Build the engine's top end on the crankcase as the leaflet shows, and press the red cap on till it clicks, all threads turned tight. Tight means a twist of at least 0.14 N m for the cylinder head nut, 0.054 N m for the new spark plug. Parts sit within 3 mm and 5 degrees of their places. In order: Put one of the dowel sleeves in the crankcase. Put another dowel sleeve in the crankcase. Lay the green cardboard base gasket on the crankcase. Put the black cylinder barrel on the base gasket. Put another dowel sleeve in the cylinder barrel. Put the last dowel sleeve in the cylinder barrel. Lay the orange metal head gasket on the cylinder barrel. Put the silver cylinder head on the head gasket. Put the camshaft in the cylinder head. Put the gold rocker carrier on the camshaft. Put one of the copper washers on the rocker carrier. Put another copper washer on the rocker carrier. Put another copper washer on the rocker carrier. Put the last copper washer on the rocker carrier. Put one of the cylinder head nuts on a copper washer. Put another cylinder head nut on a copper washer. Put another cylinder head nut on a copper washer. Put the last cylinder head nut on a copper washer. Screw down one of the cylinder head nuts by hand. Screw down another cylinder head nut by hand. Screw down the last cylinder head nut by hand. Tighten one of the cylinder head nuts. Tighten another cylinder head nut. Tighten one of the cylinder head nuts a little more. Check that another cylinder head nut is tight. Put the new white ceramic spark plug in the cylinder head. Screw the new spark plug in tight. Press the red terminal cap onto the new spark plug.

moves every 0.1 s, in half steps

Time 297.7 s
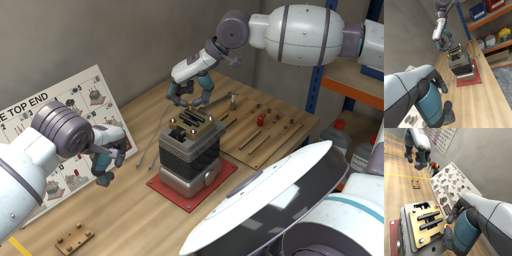C540 R496686493501600500400501501003t525540634i527571636m509555580e630632465 L452686430500600499474499404012t524465634i526419636m509446593e381658313

hold
hold
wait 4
R500500500
R500500502
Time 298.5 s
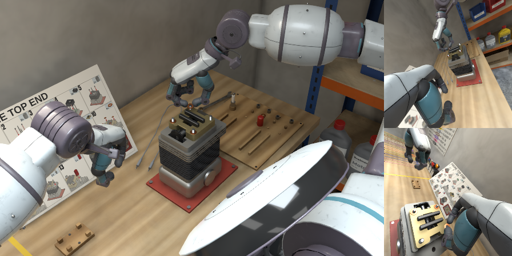C540 R496686493501600500400501501003t525540634i527571636m509555580e630632465 L451686430500600499474499404012t524465634i526419636m509446593e381658313

hold
R500502502
Rt499504498
R500504500
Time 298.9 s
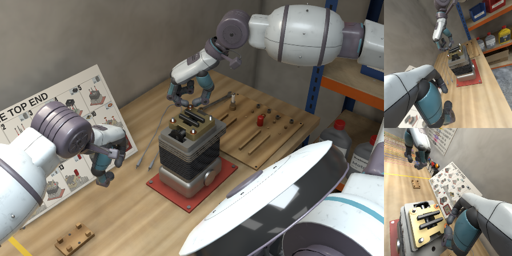C540 R496687494501600500400501501000t525541633i528568634m509555580e630633465 L452686430500600499474499404012t524465634i526419636m509446593e381658313

R500500500t499504498i500497499
hold
hold
Rt500503500
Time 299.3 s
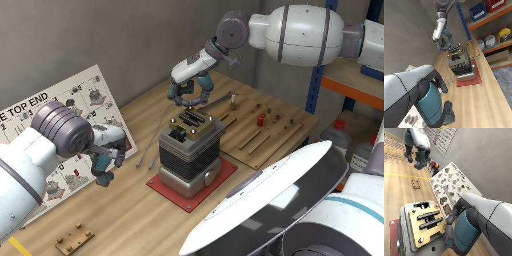C540 R496686494501600500400501501000t524545632i528567634m509555580e630633465 L451686430500600499474499404012t524465634i526419636m509446593e381658313

Rt500502500i500499500
Ri500499500
hold
Rt500501500
Rt500499500i500500499
Ri500501500
Rt500498500
Rt500498500i500503500m500500501
Rt500494501i499508501m500499506
Rt500491501i498512501m500499509
Rm500499509
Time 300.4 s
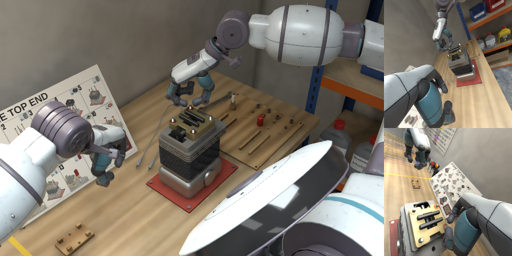C540 R496687494501600500400501501005t524539633i527575635m509554586e630633465 L451686430500600499474499404012t524465634i526419636m509446593e381658313

Rt500496500i499506500m500500506
Ri500502500m500501504
Rt500501500
hold
hold
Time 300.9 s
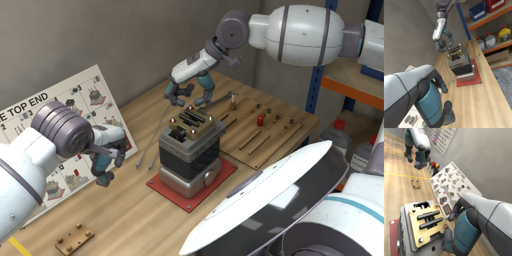C540 R496687494501600500400501501011t524536633i526580635m509555593e630633465 L451686430500600499474499404012t524465634i526419636m509446593e381658313

R500484500t500499500i499502500
R502468502500502500500
R516466513500512500500
R535478527500522500500t500499500
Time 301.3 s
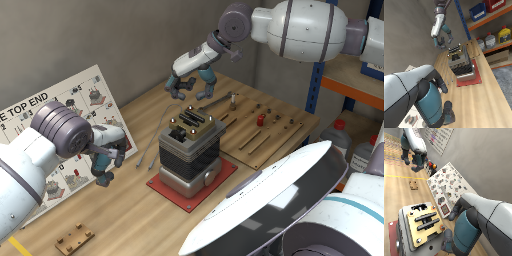C540 R498681495501600500400501507013t524535633i526582635m509555593e631632464 L451686429500600499474499404012t524465634i526419636m509446593e381658313

R551500540500530500500
R561520549500536500500
R570540557500536500500
R575552561500534500500
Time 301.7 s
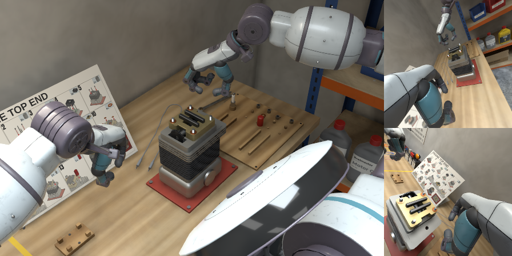C540 R511686506500600500405500531014t524535633i526582635m509555593e640640461 L451686429500600499474499404012t524465634i526419636m509446593e381658313

R577560562500532500500
R577562562500532498500
R577562562502532498500
R577564562502532498500
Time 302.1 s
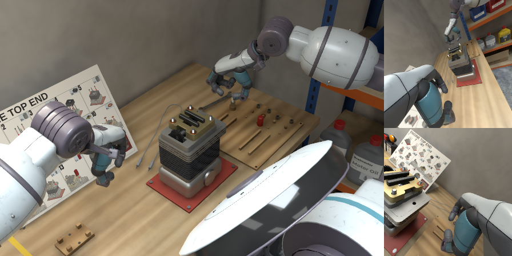C540 R527699519500600499414500551014t524535633i526582635m509555593e650661459 L451686430500600499474499404012t524465634i526419636m509446593e381658313

R577564562502532498500
R579562562502532498500
R579562562502532498500e513606480
R577564562502532498500e511586478
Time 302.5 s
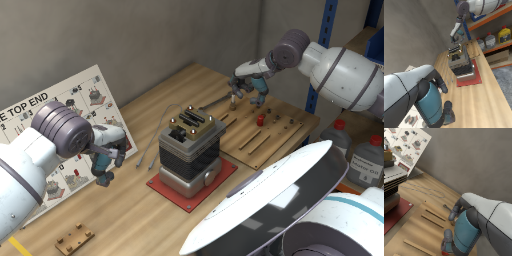C540 R542712532500600499428500569014t524535633i526582635m509555593e653686455 L451686430500600499474499404012t524465634i526419636m509446593e381658313

R577564560502530498500e509568478
R575566559502532498500
R570570555502536498500
R565572552502536498500
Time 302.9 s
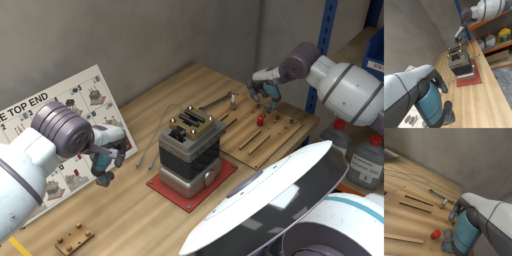C540 R555724542500600499444501583014t524535633i526582635m509555593e655699451 L451686430500600499474499404012t524465634i526419636m509446593e381658313

R551562540502530498500
R537546530502524498500
R521524515502514498500
R507510505
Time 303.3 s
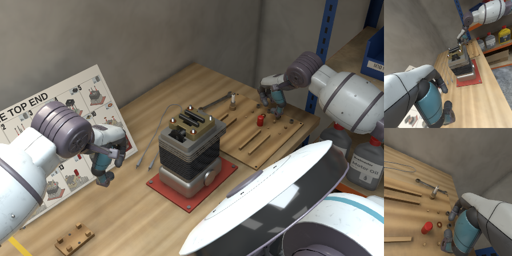C540 R563734548500600499459501591014t524535633i526582635m509555593e656704449 L451686430500600499474499404012t524465634i526419636m509446593e381658313

hold
hold
hold
hold
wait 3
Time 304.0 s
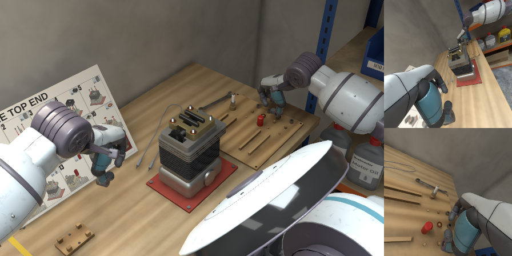C540 R563734549501600500459501591014t524535633i526582635m509555593e656704449 L451686430500600499474499404012t524465634i526419636m509446593e381658313

R485514494
R470528491
R472532492
R488526498502500502500
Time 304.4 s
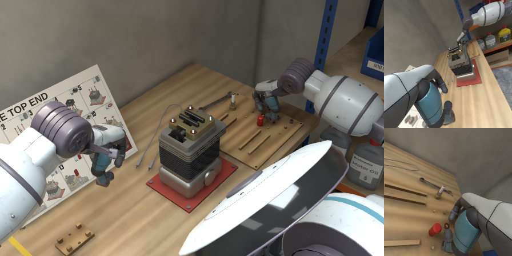C540 R558739547501600500459501591014t524535633i526582635m509555593e655703450 L451686430500600499474499404012t524465634i526419636m509446593e381658313

R498516498
hold
hold
hold
hold
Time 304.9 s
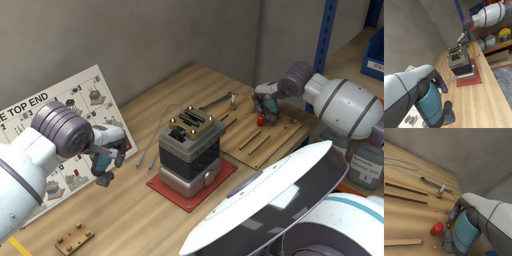C540 R558740547500600500459500591014t524535633i526582635m509555593e655705449 L451686430500600499474499404012t524465634i526419636m509446593e381658313

R500504502
R500506502
R500508500
R500508500
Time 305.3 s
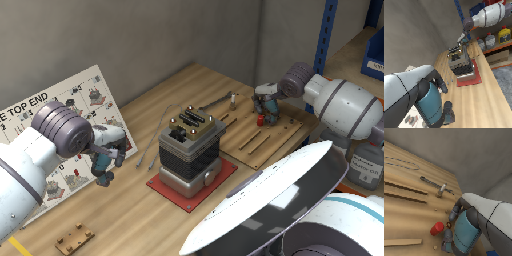C540 R558741547500600500459500591014t524535633i526582635m509555593e655705449 L452686430500600499474499404012t524465634i526419636m509446593e381658313

R500500500
Ri500500501
hold
hold
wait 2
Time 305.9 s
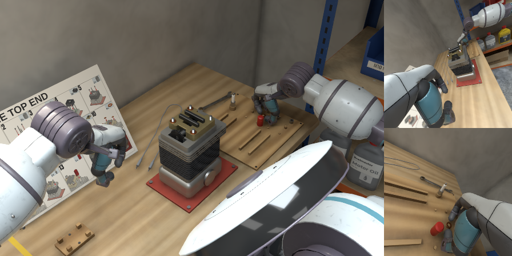C540 R558741547500600500459500591014t524534633i526582635m509555593e655705449 L451686429500600499474499404012t524465634i526419636m509446593e381658313

R500494500
R500488500
hold
R500496500
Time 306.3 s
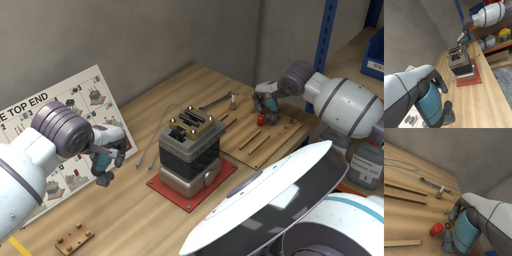C540 R558739547500600500459500591014t524534633i526582635m509555593e655704449 L451686430500600499474499404012t524465634i526419636m509446593e381658313

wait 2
Rt500503500i500496500
Rt500505500i500495500
Ri500495500
Ri500495500
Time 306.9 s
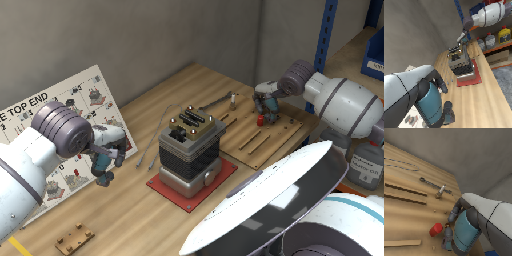C540 R558739547500600500459500591007t524539633i526577636m509555593e655704449 L451686430500600499474499404012t524465634i526419636m509446593e381658313

Ri500495500
Rt500501500i501495500
Rt500503500i501495500
Rt500504500i501495500
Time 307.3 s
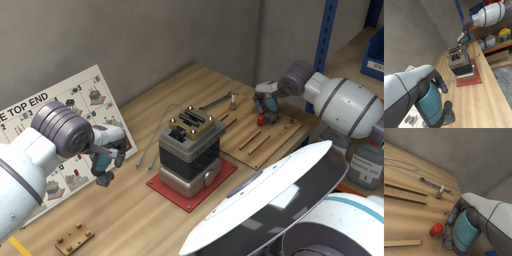C540 R558739547500600500459500591002t524541634i527572636m509555593e655704449 L451686430500600499474499404012t524465634i526419636m509446593e381658313

Rt500504500i500498500
Rt500500499i500499499
Rt501502498i501497498m500500498
Rt501503498i501496498m500499496
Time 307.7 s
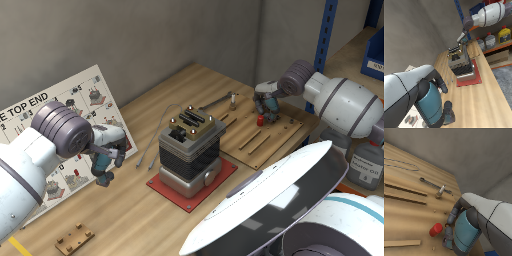C540 R558739547500600500459500591002t524541633i527571636m509555592e655704449 L451686430500600499474499404012t524465634i526419636m509446593e381658313

Ri501495498
R500500498m500500496
Rm500500496
hold
